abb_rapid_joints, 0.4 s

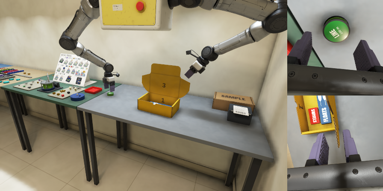R joints 56 70 -108 126 70 -26 -35, 283 -222 249, 3 61 -79, 100 -5 1, 30. L joints 0 57 -50 96 42 -55 15, 275 396 58, 0 0 -100, -39 -92 0, 80. Torso joints 582. Base. Camera -758 -396 503, 84 39 -37, 43 -90 2
T_ROB_R: MoveAbsJ [56.5,70.1,-108.3,126.4,70.1,-25.7,-35.3], vmax, fine, tool0;
T_ROB_R: g_MoveTo 30.0;
T_ROB_L: MoveAbsJ [0.4,56.9,-49.7,96.2,41.8,-55.0,15.3], vmax, fine, tool0;
T_ROB_L: g_MoveTo 79.6;
Set_torso [582.0];
Set_base [0.0,0.0,0.0];

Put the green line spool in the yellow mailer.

T_ROB_R: MoveAbsJ [56.5,70.1,-108.3,126.4,70.2,-25.7,-35.4], vmax, fine, tool0;
T_ROB_L: MoveAbsJ [1.9,51.8,-50.9,87.8,40.9,-52.4,11.8], vmax, fine, tool0;
